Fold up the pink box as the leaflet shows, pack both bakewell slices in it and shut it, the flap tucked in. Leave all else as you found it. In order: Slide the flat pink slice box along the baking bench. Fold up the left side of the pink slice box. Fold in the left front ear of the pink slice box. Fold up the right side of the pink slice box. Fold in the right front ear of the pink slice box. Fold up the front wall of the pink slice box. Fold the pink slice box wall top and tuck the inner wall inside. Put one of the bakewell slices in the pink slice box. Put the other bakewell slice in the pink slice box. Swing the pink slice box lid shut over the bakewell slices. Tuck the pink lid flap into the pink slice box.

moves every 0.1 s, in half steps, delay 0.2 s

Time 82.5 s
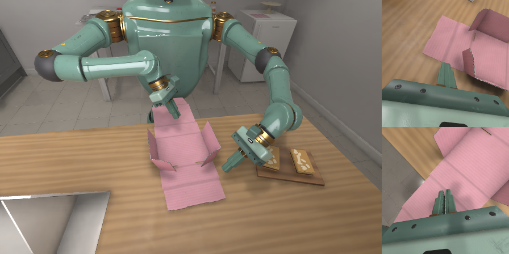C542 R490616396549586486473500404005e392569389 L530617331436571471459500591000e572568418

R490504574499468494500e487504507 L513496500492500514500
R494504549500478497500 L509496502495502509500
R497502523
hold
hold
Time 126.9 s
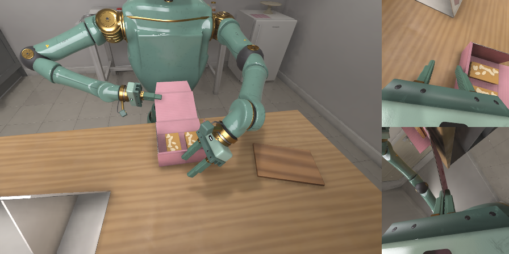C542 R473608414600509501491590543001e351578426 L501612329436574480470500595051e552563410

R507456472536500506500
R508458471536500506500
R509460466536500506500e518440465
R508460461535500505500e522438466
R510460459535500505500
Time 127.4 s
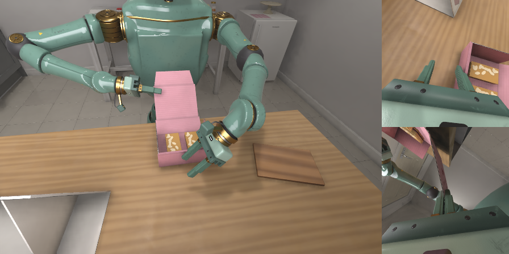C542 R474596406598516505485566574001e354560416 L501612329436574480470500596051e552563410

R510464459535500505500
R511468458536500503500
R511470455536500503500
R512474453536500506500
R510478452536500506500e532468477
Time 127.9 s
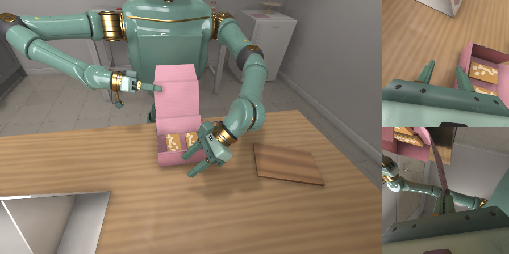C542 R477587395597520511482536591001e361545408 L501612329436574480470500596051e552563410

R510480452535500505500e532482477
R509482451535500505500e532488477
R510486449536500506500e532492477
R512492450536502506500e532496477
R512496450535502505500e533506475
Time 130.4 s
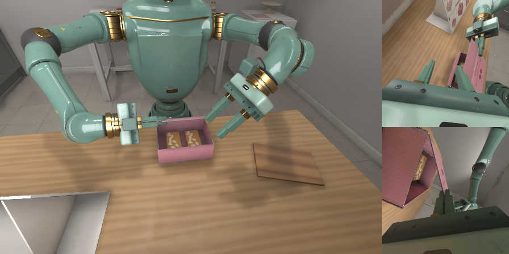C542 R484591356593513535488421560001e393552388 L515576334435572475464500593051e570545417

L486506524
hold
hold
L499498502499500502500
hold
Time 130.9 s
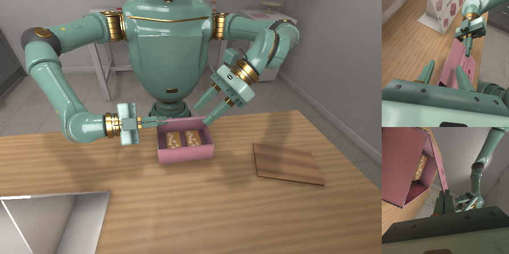C542 R485591356593513535488421561001e393552388 L508576343434571474463500593051e577545421

hold
L502522488
L504544475
L505556471506498502500
R500498500 L506554477510494503500
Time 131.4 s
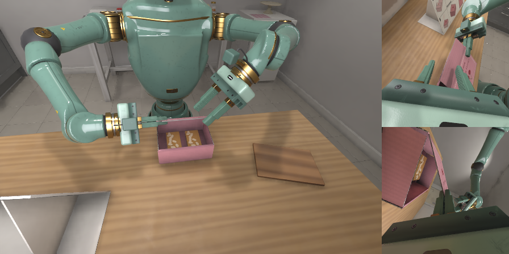C542 R485591356593513535488421561001e393552388 L508579341434571474463500593051e576548420

R500500500506500499500 L503548487510498503500
R498502499508498499500 L500540497507504503500
R500506497511498499500e506518499 L499536502506506502500
R501506496510500500500 L496536505506506499500
R503504497510500500500 L495534509506508499500
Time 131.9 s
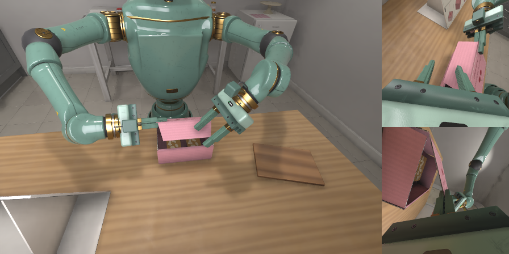C542 R484592356593513535489419557001e394553387 L509592337432570480464491593051e571555417

R503506497513500500500 L497534510503508500500
R502514494520500501500 L497530503
R500522490526500503500 L499524494500500500500
R500526490530500504500 L502520491500498500500
R503524490529500505500 L502518491500496500500
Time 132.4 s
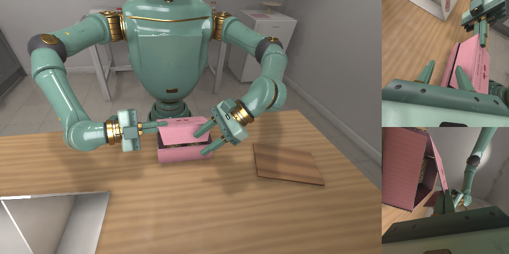C542 R485595354592510537491411545001e398557386 L509601338431571486469488594051e568559415

R502520494520502503500 L501512496
R501522493e502524501 L498512496
R501522493e496520502 L498510496
Re497514500
hold
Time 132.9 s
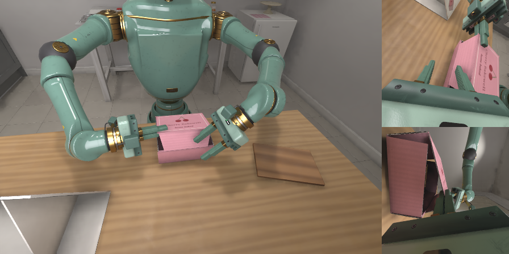C542 R485597353592505539493404529001e401561386 L509603337431570485467488594051e566560415

hold
R500514497491502498500 L499500502500498500500
R499506504483502496500 L498490506
R498498509477502494500 L498482509500496500500e521480509
R496488512477502494500 L496476512
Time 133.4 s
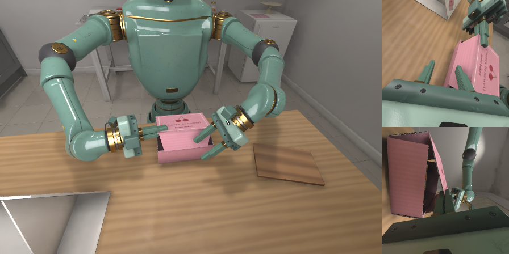C542 R485598354592506540493405532001e400560386 L509603337431570484466488593051e568560415

R497484510485502496500 L495486519498502499500
R498492506 L495504519501508498500
L497510510501508498500
L499506504500504500500
R500496500500500497500
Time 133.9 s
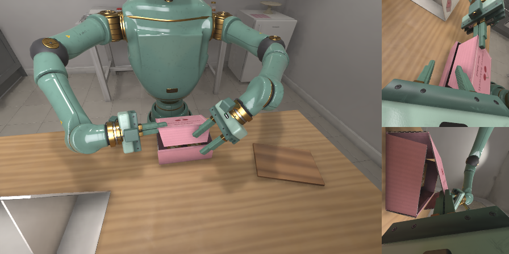C542 R485596356592509538491410544001e396558387 L508601340431571485467487594051e571558416

hold
hold
hold
R500508497510500500500 L500506500
R499518494520500501500 L500512497
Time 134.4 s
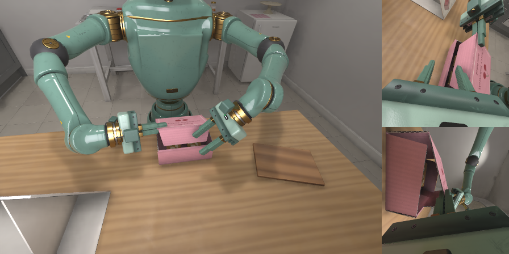C542 R485596355592509539491411544001e396558387 L508601341431571486468488594051e571558417

R501526493523502503500 L499516494
R502524494522502502500 L499512494
R503514497514502501500 L500506497
R501508498
hold
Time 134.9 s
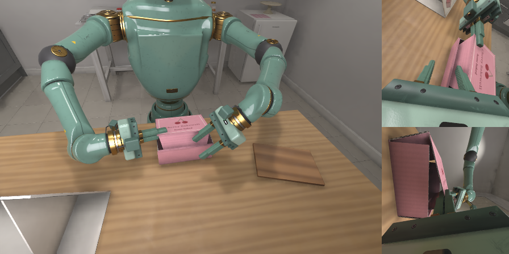C542 R485601354591505540492404528001e400563386 L508604339431571486468488594051e569560416

R500502500500502500500
hold
R500500500
hold
L500496500
L495476496506492502500
L489458494512484502504
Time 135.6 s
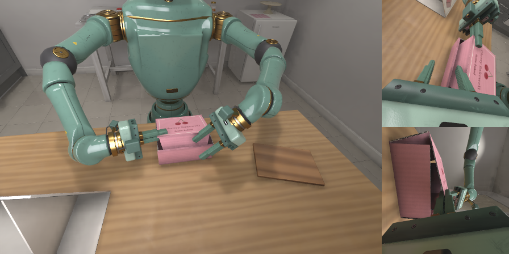C542 R485601354592505539494404526001e401563386 L508604339431571486468488594051e569560416

L479454507516478503500
L470466522517478504500
L467488532516482505500
L466510537512486504503
L473524530509490505500
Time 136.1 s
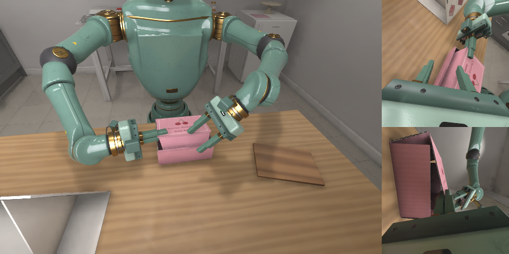C542 R485601354592505539494404526001e401563386 L503596341431571483455476586055e571555417

R502500501497500500515 L480526522509492505500
R502500501497500500513 L490518512
L496506505502498501500
hold
R494498501
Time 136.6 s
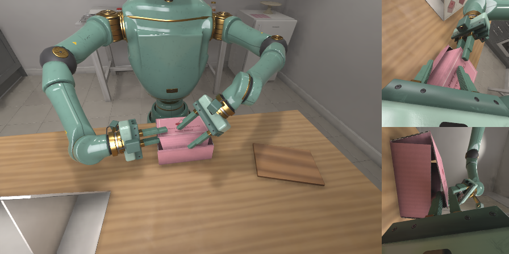C542 R485602354592505539494404527014e401563386 L498601347430570483449468580058e573557418

R473496496
R449496493
R438496491497500500500
R439496492494500501497
R456496503485500503500 L503504497503496500500
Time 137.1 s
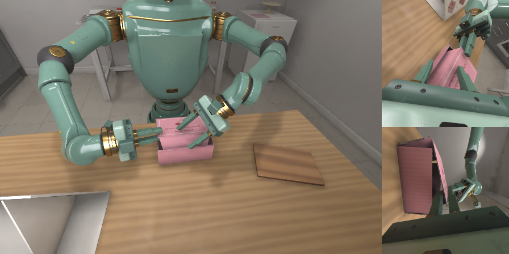C542 R478601352592505539494404528014e396563387 L498601346430569483449468580058e574557418

R473500517473500504500e452484515 L505510491507494501500
R481500523468500505500e451480517 L505514491509492502500
R482498522466500504497e454476519 L502516494506494502500
R484498520465500505500e455476521 L501514498503496503500
R482500522465502505500e454478522 L500514500
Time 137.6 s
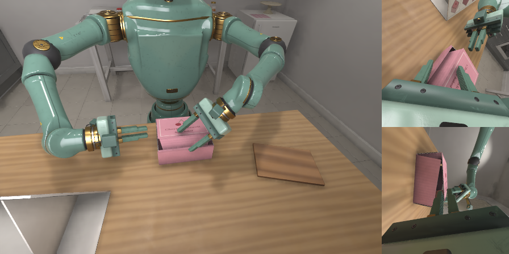C542 R469601355592515536497411546006e384558391 L499603345430570483446464576058e572559417

R482500522465502505500 L500514500
R482498522466500504494 L499512502
R482498519468500505500 L500512503
R482500522467500507500 L500514503
R489506532465496508500
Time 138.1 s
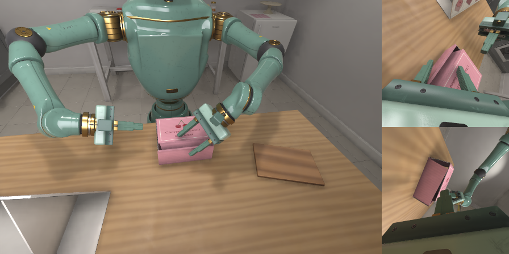C542 R464601360591529528500431572000e373553397 L499607345430569483445463575058e572561417

R496512543464492510500
R500516548464490512500
R500516551464490512500
R500516551464490512500
R504518549466490511500e478496521
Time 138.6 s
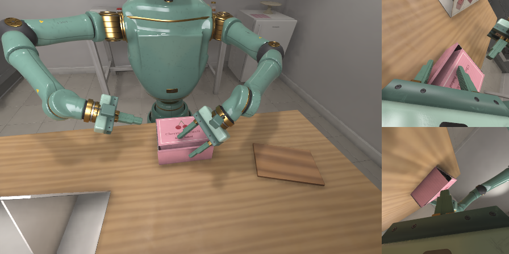C542 R462604370587544521500457590000e365549404 L499609345430569483445463575058e572562417

R521526547469496513500
R541534545474504513500
R564538541480512512500
R581538534487516510500
R591526527492514507500
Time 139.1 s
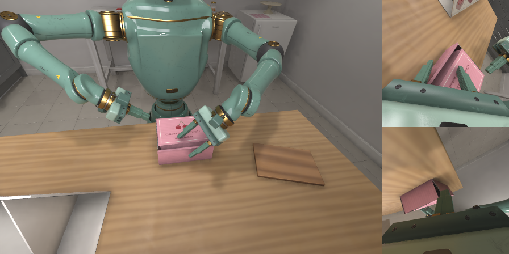C542 R468611383581558508501484599000e367544403 L499609345430569483445463575058e572562417

R596514521497510503500
R599504518
R595498512
R563494502 L499500502
R526492490
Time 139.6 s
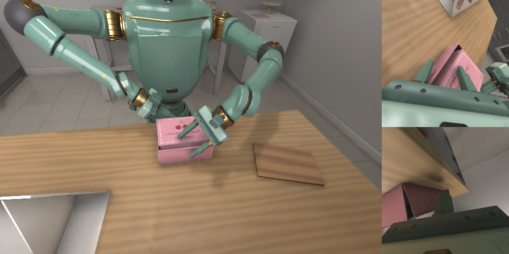C542 R492616389579561499510489599000e397534390 L499609345430569483445463575058e572562417

R505490481 L497500503501500498500
R502490481 L499500502
R504492483
R504492483
R504492483 L499500502
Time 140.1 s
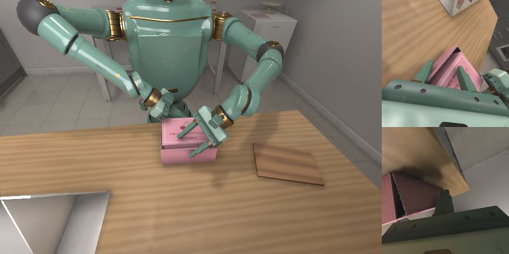C542 R498614386579561498511489599000e399534389 L499609345430570483445463575058e572562417

R502492481 L499502502
R502494481
R504496483
R503496490
R502496494
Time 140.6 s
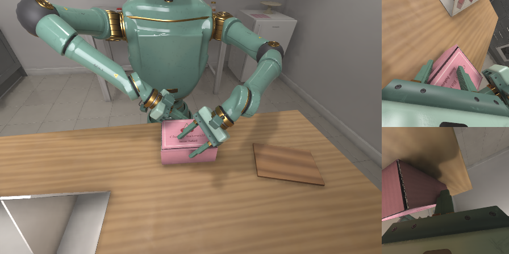C542 R499613381579561499510489599000e399535389 L499609345430570483445463575059e572562417

hold
hold
R498498509
R497500520
R495502529
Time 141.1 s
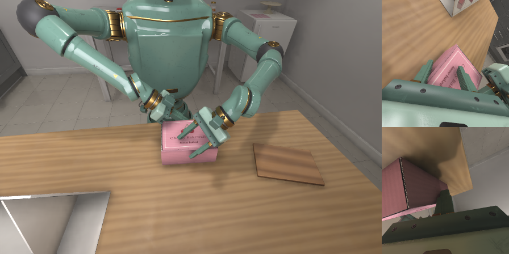C542 R499613380579561499510488599000e399535389 L499609344430570483445463575059e572562417

R489502530499500502516 L503492500
R458490515499496502500 L514460496497498497500
R426476500499492502532 L531430494494496495506
R407470492499490502500 L551440523489492491500
R405470493497490503516 L570468556484490487510
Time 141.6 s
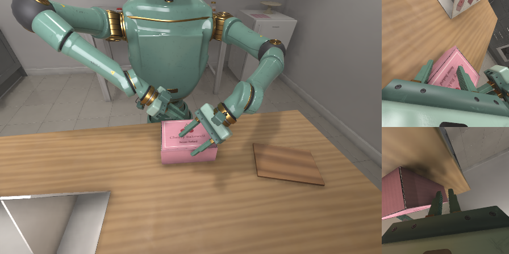C542 R491611385579562500508490599032e391532393 L502602344432570481443465575060e574557418

R408470493497488503500 L582482576483490486500
R408468493499488502516e407520559 L583484579483490483505
R405470491499490502500e409534563 L578484578483490483500e579462594
R405472491497490503516e417540565 L578484578484490485505
R409470491497490503500e429542563 L578484575484490485500
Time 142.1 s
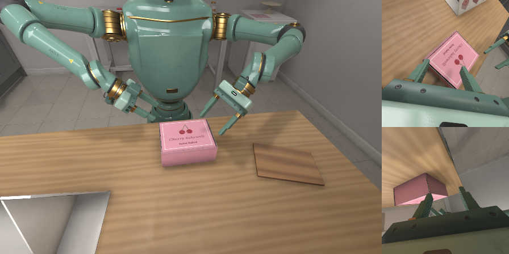C542 R466603382578563506499492600064e365536407 L522596361444574463433486573075e597548439

R418474493500490503500e443542555 L570488569486490486500
R444484493500494503500e465532534 L546492545489494491500
R473494496 L522496520
R491498498 L508500506501500498500
R497498500500498500500
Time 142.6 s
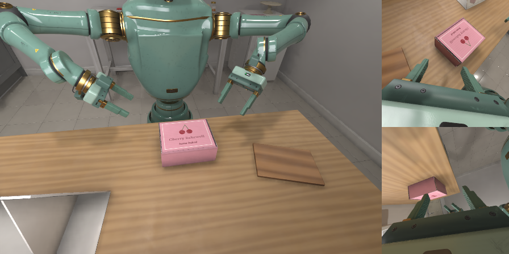C542 R450597381576564510493493600080e353545419 L536592375454574451427500569080e608546458

hold
hold
L500500500
hold
hold
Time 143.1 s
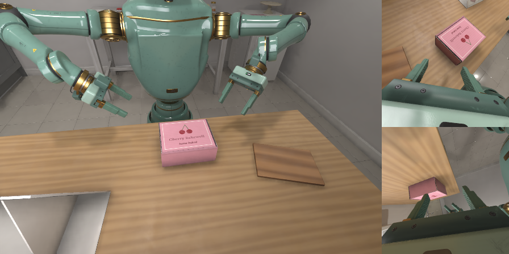C542 R449597381576564510492493599080e353545419 L537592375454574451427500569080e608545458

hold
hold
hold
hold
hold
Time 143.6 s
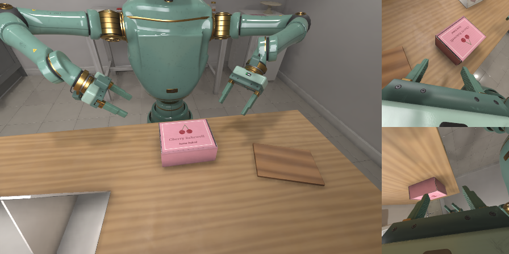C542 R449597381576564510492493599080e353545419 L537593375454574451427500569080e608546458

done
